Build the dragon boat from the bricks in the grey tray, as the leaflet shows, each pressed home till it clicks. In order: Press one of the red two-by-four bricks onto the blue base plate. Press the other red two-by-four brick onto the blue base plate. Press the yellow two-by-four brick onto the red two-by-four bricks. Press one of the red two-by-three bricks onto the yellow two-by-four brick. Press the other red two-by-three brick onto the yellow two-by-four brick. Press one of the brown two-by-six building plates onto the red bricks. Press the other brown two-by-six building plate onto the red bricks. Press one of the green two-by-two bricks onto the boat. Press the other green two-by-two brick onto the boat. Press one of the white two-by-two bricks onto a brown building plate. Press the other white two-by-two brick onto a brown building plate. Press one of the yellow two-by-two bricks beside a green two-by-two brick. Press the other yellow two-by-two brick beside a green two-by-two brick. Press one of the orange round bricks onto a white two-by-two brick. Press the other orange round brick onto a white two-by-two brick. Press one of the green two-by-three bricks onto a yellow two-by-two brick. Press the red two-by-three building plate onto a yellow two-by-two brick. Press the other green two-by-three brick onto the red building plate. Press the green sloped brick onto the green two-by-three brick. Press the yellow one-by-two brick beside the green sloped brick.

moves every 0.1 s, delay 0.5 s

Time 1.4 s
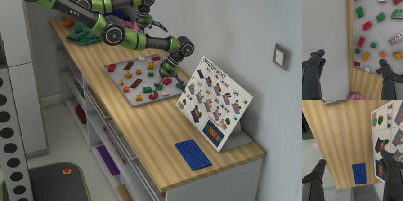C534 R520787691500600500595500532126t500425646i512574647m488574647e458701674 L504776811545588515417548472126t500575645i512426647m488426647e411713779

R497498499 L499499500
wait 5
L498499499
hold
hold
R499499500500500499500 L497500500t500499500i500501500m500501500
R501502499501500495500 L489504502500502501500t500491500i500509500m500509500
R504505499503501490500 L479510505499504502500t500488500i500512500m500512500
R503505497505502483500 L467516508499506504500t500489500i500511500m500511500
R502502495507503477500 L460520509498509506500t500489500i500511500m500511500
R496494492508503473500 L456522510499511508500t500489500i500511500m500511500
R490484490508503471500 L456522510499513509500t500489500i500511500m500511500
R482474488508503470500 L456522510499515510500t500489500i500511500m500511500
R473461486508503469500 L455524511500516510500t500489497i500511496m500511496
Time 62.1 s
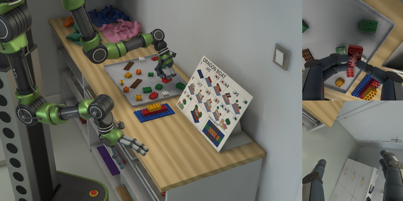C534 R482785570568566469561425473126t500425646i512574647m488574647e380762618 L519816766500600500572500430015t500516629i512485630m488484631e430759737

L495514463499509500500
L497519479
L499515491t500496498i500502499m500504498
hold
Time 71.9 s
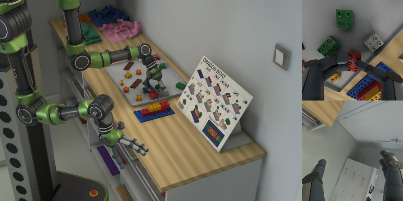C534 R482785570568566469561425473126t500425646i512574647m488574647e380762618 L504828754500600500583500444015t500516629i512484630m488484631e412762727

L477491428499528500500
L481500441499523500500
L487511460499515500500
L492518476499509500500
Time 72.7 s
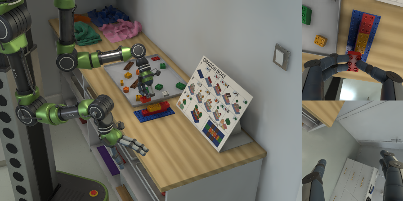C534 R482785570568566469560425473126t500425646i512574647m488574647e380762618 L493814715500600501547500412015t500516629i512485630m488484631e398762725

hold
hold
L499506500499500501500
L499511500499500502500
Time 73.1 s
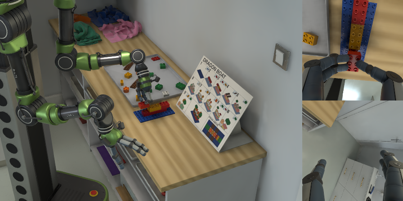C534 R482785570568566469561425473126t500425646i512574647m488574647e380762618 L492818713500600500544500410015t500516629i512485630m488484631e398761725

L500515501
L501514501
L500510501
L500506500
hold
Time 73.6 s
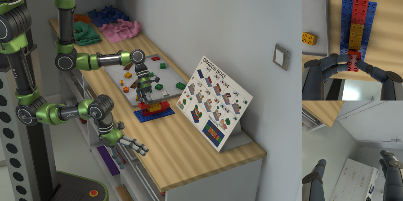C534 R482785570568566469560425473126t500425646i512574647m488574647e380762618 L492819712500600499544499410015t500516629i512485630m488484631e398762725

hold
hold
hold
hold
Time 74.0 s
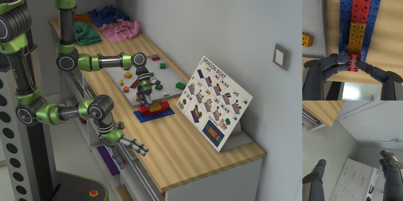C534 R482785570568566469561425473126t500425646i512574647m488574647e380762618 L492824713498600499544500410015t500516629i512485630m488484631e399762725

L499501501
L499502501500501500500
L499503501
L500503501
L499504501
L499504501
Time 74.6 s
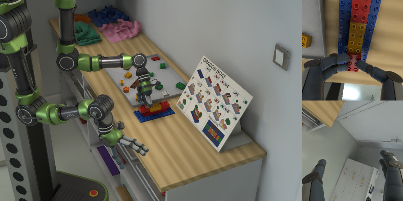C534 R482785570568566469560425473126t500425646i512574647m488574647e380762618 L492824713499600499544500410015t500516629i512485630m488484631e399762725

L498507501
L497510501501500501500
L497512501i500503499
L496512501t500495498
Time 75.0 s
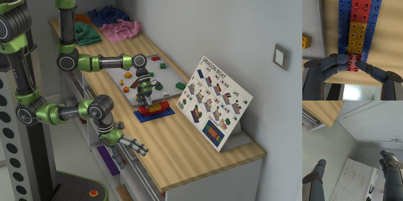C534 R482785570568566469560425473126t500425646i512574647m488574647e380762618 L492825713498600499543500410015t500516629i512485630m488484631e400762725

Li500504498m500505498
L496510501500500502500t500495498i500504499
hold
hold
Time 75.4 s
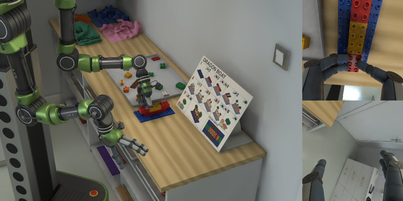C534 R482785570568566469560425473126t500425646i512574647m488574647e380762618 L492827713498600499543500410015t500516628i512484630m488484630e400762725

hold
L498504501500500500500t500497500i500502500m500503500
L499499501t500500501i500501500m500501500
L499496500t500502500i500499500m500498500
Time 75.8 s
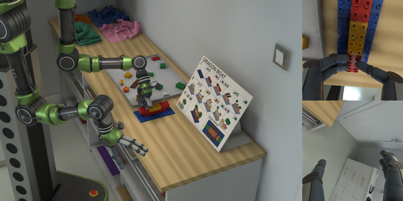C534 R482785570568566469560425473126t500425646i512574647m488574647e380762618 L492827713498600499543500410015t500516627i512484629m488484630e400762725

L500494500500500500500t500503500i500497500m500497500
L500492500t500503500i500496500m500496500
L499489501t500503501i500496501m500496500
L498483502t500503501
L498476505t500502501
L496475514500501500500t500502501
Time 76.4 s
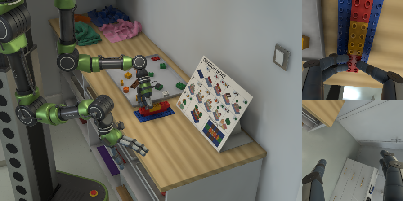C534 R482785570568566469561425473126t500425646i512574647m488574647e381762618 L492827713498600499543500410016t500517627i512484629m488483630e400762725

L494477527500503499500
L490484546500510499500
L486491562501517498500
L484496569502524496500
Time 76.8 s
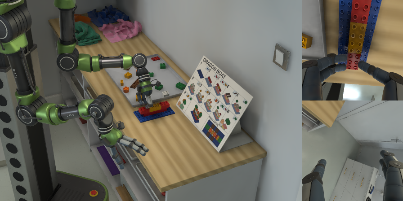C534 R482785570568566469560425473126t500425646i512574647m488574647e380762618 L492823713499600499543500410024t500521628i512480630m488479630e399762725

L484499570504529492500
L483500568510533486500
L483501566515536480500
L482501564522539479500
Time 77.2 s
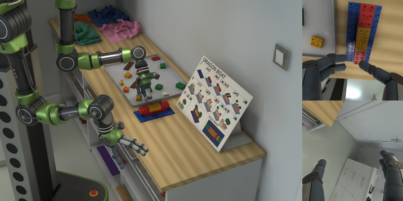C534 R482785570568566469560425473126t500425646i512574647m488574647e380762618 L490816723500600499538499408026t500522629i512480630m488479630e400762723

L483501563527541482500
L483501563531542489500
L484501564533542497500
L485501564533543505500
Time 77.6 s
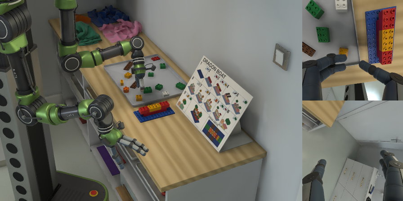C534 R482785570568566469561425473126t500425646i512574647m488574647e380762618 L486816745511599503508503400026t500522629i512480630m488479630e401762721

L486500565532543511500
L486500565528543518500
L486500566523543524500
L486499568516543529500
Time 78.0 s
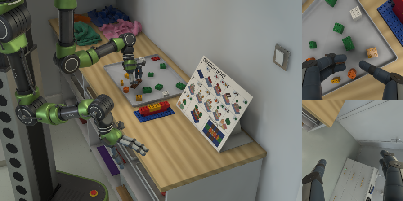C534 R482785570568566469560425473126t500425646i512574647m488574647e380762618 L482816763533593518473528408026t500522629i512480630m488479630e399761717

L487499569509543532500
L487499571499543532500
L488499571491542532500
L488499570485538528500
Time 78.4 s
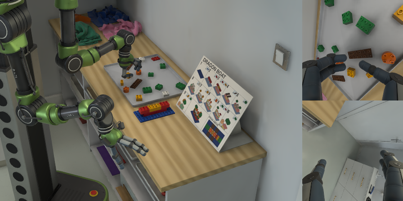C534 R482785570568566469560425473126t500425646i512574647m488574647e380762618 L477816784539587531433550445026t500522629i512480630m488479630e403762719

L488500567483534524500
L488504558486527517500
L489509547491520510500
L492516531496512505500
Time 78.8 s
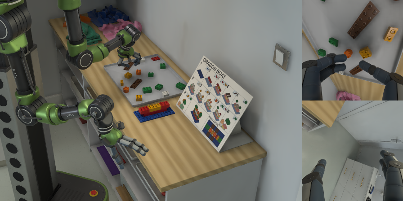C534 R482785570568566469561425473126t500425646i512574647m488574647e380762618 L472817808522594524403524495026t500522629i512480630m488479630e419761736

L495520518
L497516508
hold
hold
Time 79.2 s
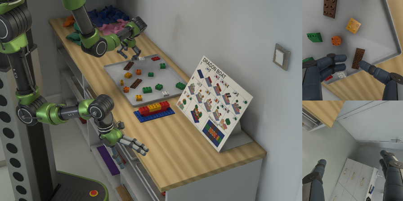C534 R482784570568566469561425473126t500425646i512574647m488574647e380762618 L468818829503600502404502529026t500522629i512480630m488479630e432755755

hold
hold
L500505501
L501511502500499500500
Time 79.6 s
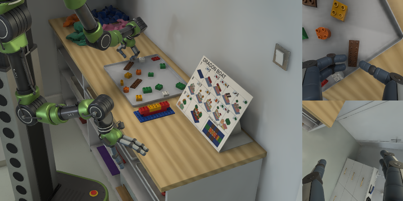C534 R482785570568566469561425473126t500425646i512574647m488574647e380762618 L466824835500600499407500536026t500522629i512480630m488479630e434753759

L501519503
L501524503500498500500
L500525502
L499522501
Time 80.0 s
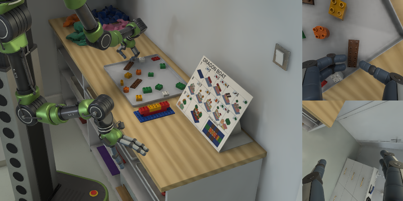C534 R482785570568566469561425473126t500425646i512574647m488574647e380762618 L466824835500600500407500536026t500522629i512480630m488479630e434752759

L499514500
hold
hold
hold
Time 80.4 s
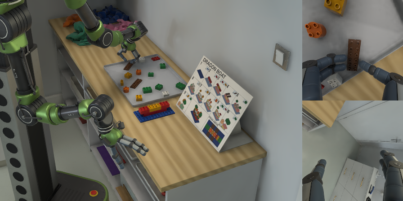C534 R482785570568566469561425473126t500425646i512574647m488574647e380762618 L467832836500600499406500534026t500522629i512480630m488479630e436750763

hold
Lt500496500i500504500m500505500
L499498500
Lt500496500i500505500
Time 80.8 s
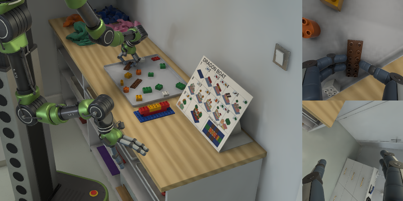C534 R482785570568566469561425473126t500425646i512574647m488574647e380762618 L467835836500600500406500534026t500522629i512480630m488479630e437749764

Lt500496500i500505500m500505500
Lt500496500i500504500m500505500
Lt500496500i500505500
Lt500499500i500501500m500501500
Lt500497498i500502499m500502499
Lt500495497i500503498m500503498
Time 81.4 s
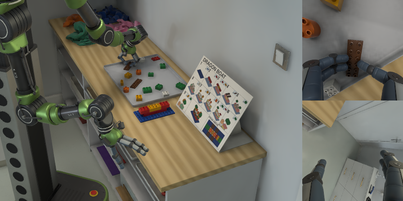C534 R482785570568566469561425473126t500425646i512574647m488574647e380762618 L467835836500600500406500534016t500517629i512485630m488484630e437749764

Lt500494496i500504497m500504497
Li500505498m500505498
hold
Li500505498
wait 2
L499488498
L500476496500501500500
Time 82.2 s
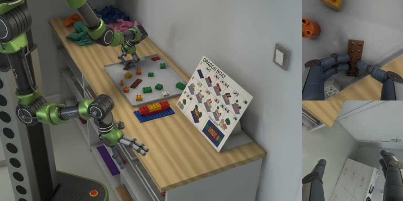C534 R482785570568566469561425473126t500425646i512574647m488574647e380762618 L467835836500600500406500534015t500517629i512485631m488485631e437749764

L502466488500504500500
L504464476500509500500
L508469457500516500500
L512476439500524500500
L516483423500532500500
L518487414499539499500
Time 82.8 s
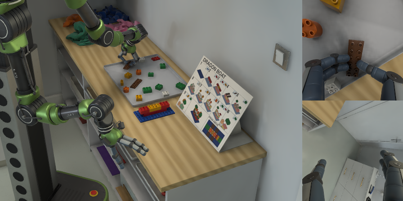C534 R482785570568566469561425473126t500425646i512574647m488574647e380762618 L467831836500600500406500534015t500517629i512485631m488485631e435751761

L519489410499544499500
L519490408499548500500
L519490409500551500500
L519490410500554499500
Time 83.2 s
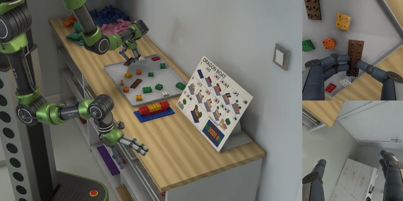C534 R482785570568566469561425473126t500425646i512574647m488574647e380762618 L471822822500600500414500551015t500517629i512485631m488485631e428758746

L518490412499555499500
L518491414499555499500
L518491415499555499500
L518492415499555499500
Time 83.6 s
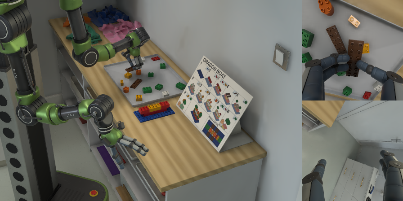C534 R482785570568566469561425473126t500425646i512574647m488574647e380762618 L477818794500600500448500585015t500517629i512485631m488485631e414762728

L519491414499556499500
L519491413499555499500
L518492415499552499500
L517493419498547500500
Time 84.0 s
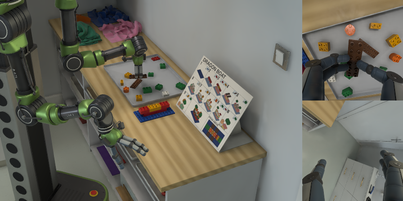C534 R482785570568566469560425473126t500425646i512574647m488574647e380762618 L484815766500600500505500600015t500517629i512485631m488485631e399762723

L515499430498538500500
L512505444498529500500
L508514462499519499500
L504520478
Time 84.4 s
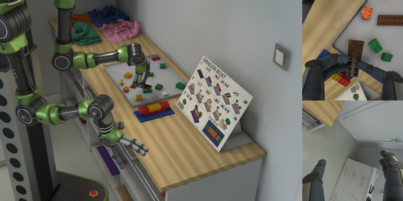C534 R482785570568566469560425473126t500425646i512574647m488574647e380762618 L490812739500600501561499579015t500517629i512485631m488485631e393761726

L501517489499505499500
L500510496
hold
hold
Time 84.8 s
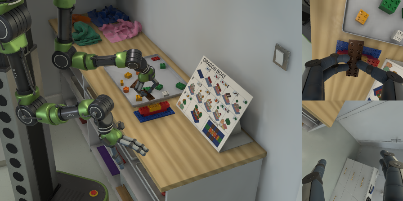C534 R482785570568566469561425473126t500425646i512574647m488574647e380762618 L495812717500600501588500548015t500517629i512485631m488485631e396761729

hold
L499506501
L498512501
L498516502
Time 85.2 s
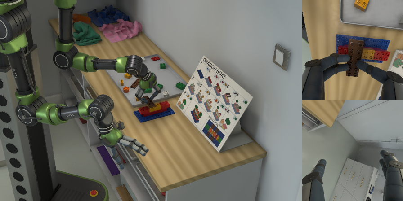C534 R482785570568566469560425473126t500425646i512574647m488574647e380762618 L496817713500600500591500542015t500517629i512485631m488485631e397761729

L499515501
L499510501
L499506500
hold
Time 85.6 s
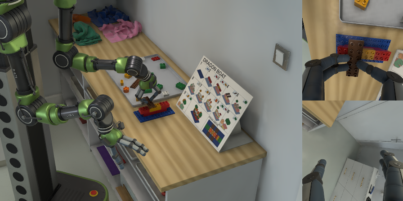C534 R482785570568566469560425473126t500425646i512574647m488574647e380762618 L496819713500600500591500542015t500517629i512485631m488485631e397761729

hold
hold
hold
hold
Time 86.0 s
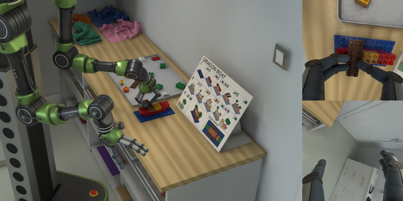C534 R482785570568566469560425473126t500425646i512574647m488574647e380762618 L496823713500600500591500542015t500517629i512485631m488485631e396761729

L500501501
L499502501
L499503501500501500500
L499503501
L499504501
L499505501t500494498m500505497
L498508501500500501500
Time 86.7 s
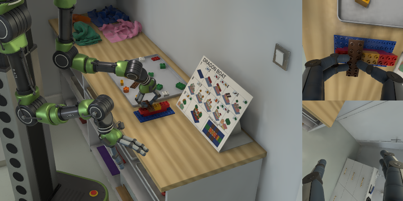C534 R482785570568566469560425473126t500425646i512574647m488574647e380762618 L496823713500600500591500542015t500517629i512485631m488485631e396761729

L497511501
L496513501
L496513501500500502500
hold
